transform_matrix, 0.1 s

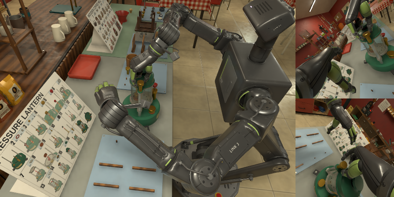R 469 77 270, 2 -1 -100, 90 43 2, 17, tips 6 24 124, 24 67 125, 6 45 69, -10 42 62, -22 41 56. L 564 189 244, 13 -35 -93, -36 85 -38, 96, tips 15 24 116, 21 -118 117, 4 -118 118, -12 -119 114, -28 -114 95. Base. Camera 411 702 808, 3 -71 -71, -99 -9 5
right matrix: -0.428 0.904 0.021 0.469 0.904 0.428 -0.007 0.077 -0.015 0.016 -1.000 0.270; gripper: 0.017; thumb: 0.006 0.024 0.124; index: 0.024 0.067 0.125; middle: 0.006 0.045 0.069; ring: -0.010 0.042 0.062; little: -0.022 0.041 0.056
left matrix: -0.924 -0.361 0.129 0.564 -0.383 0.854 -0.352 0.189 0.017 -0.375 -0.927 0.244; gripper: 0.096; thumb: 0.015 0.024 0.116; index: 0.021 -0.118 0.117; middle: 0.004 -0.118 0.118; ring: -0.012 -0.119 0.114; little: -0.028 -0.114 0.095
base: 0.000 0.000 0.000

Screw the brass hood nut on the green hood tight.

right matrix: -0.428 0.904 0.021 0.470 0.904 0.428 -0.007 0.077 -0.015 0.016 -1.000 0.271; gripper: 0.004; thumb: -0.001 0.034 0.124; index: 0.031 0.058 0.125; little: -0.021 0.041 0.055
left matrix: -0.924 -0.361 0.129 0.564 -0.383 0.855 -0.351 0.189 0.016 -0.374 -0.927 0.244; thumb: 0.016 0.024 0.116; index: 0.021 -0.118 0.116; little: -0.028 -0.116 0.093
